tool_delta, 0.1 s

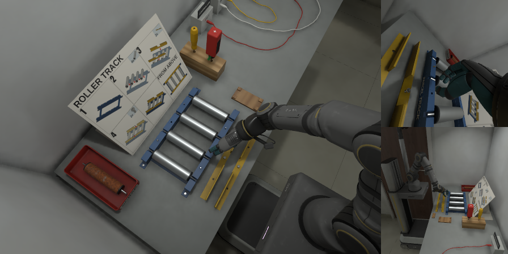R 97 722 192, -24 97 7, -85 -17 -49, 17, tips 13 26 103, 19 55 104, 6 56 104. Base. Camera 813, 0 94 35, 100 0 0

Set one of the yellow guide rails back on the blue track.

R506480493499509522505t499494502i501503501m500502501 B500500500
